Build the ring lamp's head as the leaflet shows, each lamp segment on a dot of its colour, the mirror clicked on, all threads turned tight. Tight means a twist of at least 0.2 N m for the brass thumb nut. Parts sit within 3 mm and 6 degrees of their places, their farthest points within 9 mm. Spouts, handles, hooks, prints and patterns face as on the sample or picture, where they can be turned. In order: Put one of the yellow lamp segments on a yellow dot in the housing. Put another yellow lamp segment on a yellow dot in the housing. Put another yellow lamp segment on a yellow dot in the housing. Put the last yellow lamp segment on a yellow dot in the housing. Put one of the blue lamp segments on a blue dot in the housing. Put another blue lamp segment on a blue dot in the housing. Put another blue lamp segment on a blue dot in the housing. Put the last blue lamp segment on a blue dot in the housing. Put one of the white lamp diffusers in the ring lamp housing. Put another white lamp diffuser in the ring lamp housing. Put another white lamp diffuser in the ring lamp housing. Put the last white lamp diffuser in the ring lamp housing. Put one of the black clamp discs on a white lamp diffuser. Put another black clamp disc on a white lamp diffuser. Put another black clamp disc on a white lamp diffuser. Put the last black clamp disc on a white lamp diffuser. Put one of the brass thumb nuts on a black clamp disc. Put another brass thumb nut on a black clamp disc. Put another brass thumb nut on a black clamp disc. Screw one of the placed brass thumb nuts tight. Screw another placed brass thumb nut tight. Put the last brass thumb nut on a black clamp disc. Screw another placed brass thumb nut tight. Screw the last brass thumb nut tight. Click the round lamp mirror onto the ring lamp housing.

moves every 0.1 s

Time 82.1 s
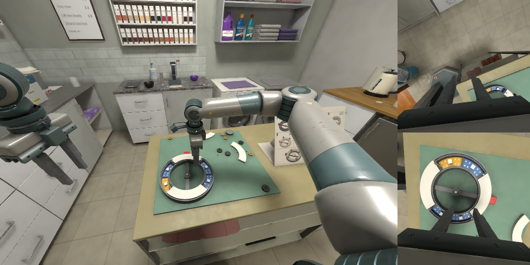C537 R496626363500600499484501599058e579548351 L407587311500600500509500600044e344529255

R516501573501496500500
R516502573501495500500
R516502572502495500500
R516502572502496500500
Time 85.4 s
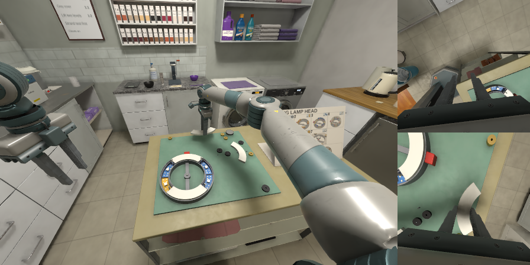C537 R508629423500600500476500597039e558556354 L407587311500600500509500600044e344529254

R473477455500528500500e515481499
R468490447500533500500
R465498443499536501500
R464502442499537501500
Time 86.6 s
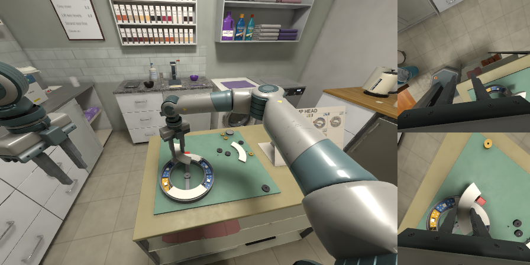C537 R472626368500600501585500553039e555547353 L407587311500600500509500600044e344529254

R467502446499535500500e467496498
R471502450499532500500e467497497
R477501461500525500500e474500498
R484501472500518500500e481501498
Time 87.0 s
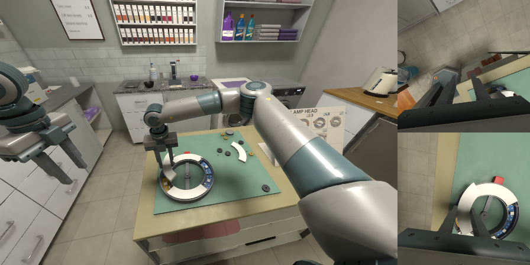C537 R461627351500600500598500517039e545544353 L407587311500600500509500600044e345529255

R491499484500511501500e490502499
Re494500499
hold
R501499499499500500500
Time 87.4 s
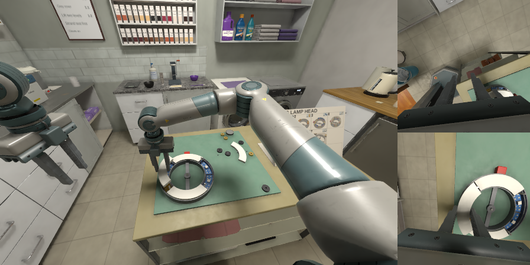C537 R458627347500600500600500508039e542544352 L407587311500600500509500600044e345529255

hold
hold
hold
R502502499501500500490
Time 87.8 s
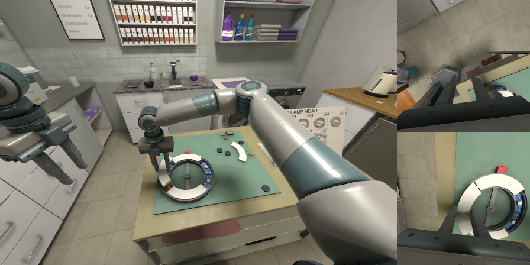C537 R458627347500600499600500508039e542544352 L407587311500600500509500600044e345529255

R502506498
R502511498500500502500
R501515499500500505500
R501516500499500507500
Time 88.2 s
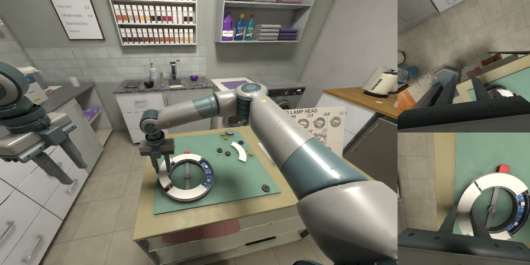C537 R458631347498600500600502508039e543547353 L407587311500600500509500600044e345529255

R501516500499500507500
R502512499499500505500
R502508499500500503500
R504503500
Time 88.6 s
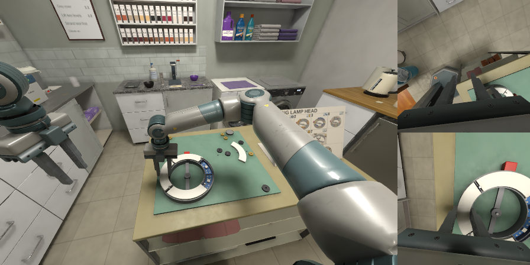C537 R458635347492600499599509508039e547551353 L407587311500600500509500600044e344529254

R506502499500500499500
R505503499501500495500
R504505499501500491500
R502510499
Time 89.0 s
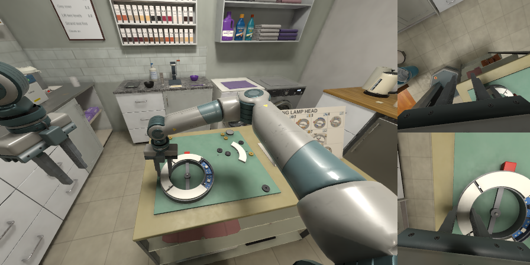C537 R459636347495600500600505508039e545551353 L407587311500600500509500600044e345529255

R502514499500501495500
R502513499
hold
R502506499
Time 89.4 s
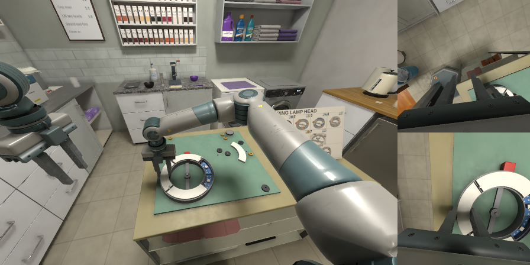C537 R459638348499600500600501508039e542551354 L407587312500600500509500600044e344529256

R502501499
R502500499
hold
hold
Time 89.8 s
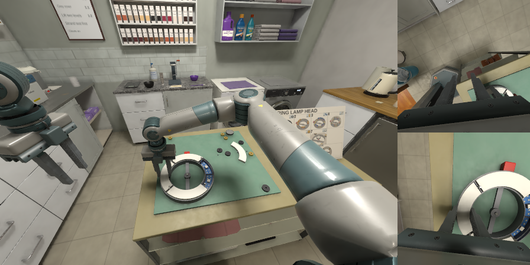C537 R459637347499600500600501508039e542551353 L407587311500600500509500600044e345529255

hold
hold
hold
R502500499500500499511
R502497499
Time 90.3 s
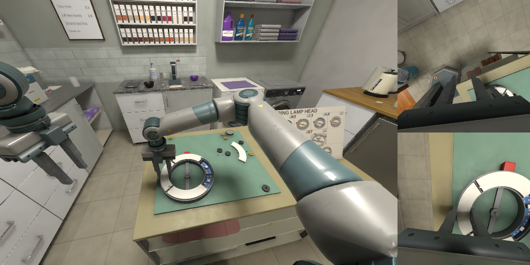C537 R459637347499600500600501508044e542551353 L407587311500600500509500600044e345529255

R502489499
R502478500
R510468504
R522465509500499500500
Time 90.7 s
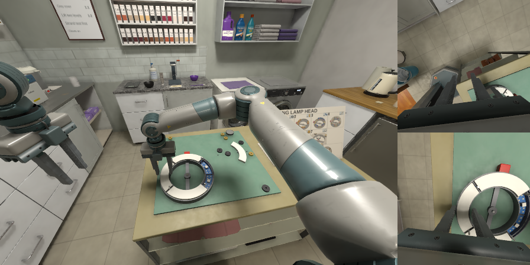C537 R460632347500600500600500508050e543547353 L407587311500600500509500600044e345529255

R539473518500497500500
R553485524499496500500
R563496529499495500500
R566500531500495500508e563500497
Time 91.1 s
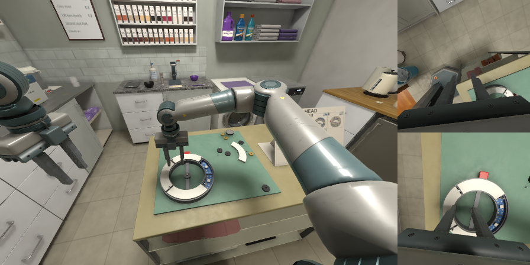C537 R475625355500600500599500512050e560544353 L407587311500600500509500600044e345529255

R567501531500495500500
R566500531500495500500
R566501531500495500500
R567501531500495499500
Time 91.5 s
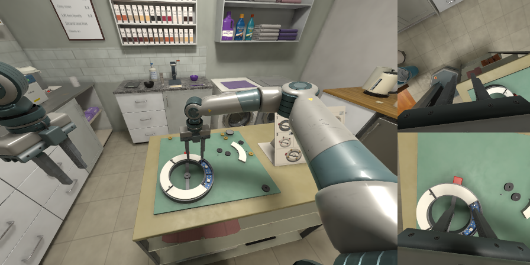C537 R498625366499600500598501518058e581544350 L407587311500600500509500600044e344529254

R567502531500495499500
R567501531500495499500e547504484
R566501531500495500500e544503483
R566501531500495500500
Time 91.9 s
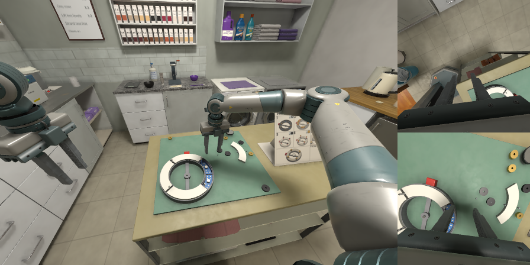C537 R521626377500600500597500524058e599546345 L407587311500600500509500600044e344529254

R566501531501495500500
R565502531501495500500
R562506530501495500500
R558512528500496499500
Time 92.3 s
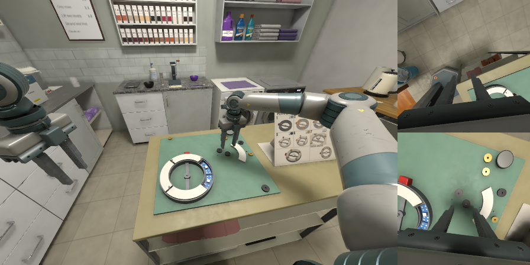C537 R543628388499600500595501530058e612549338 L407587311500600500509500600044e344529255

R551520523500497499500
R542526519501498499500e510511494
R531525514501498500500
R522519510
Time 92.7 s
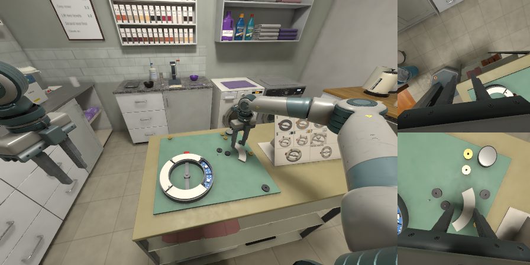C537 R558635395500600500594500533058e617552335 L407586311500600500509500600044e344529254

R513510506
hold
hold
hold
hold
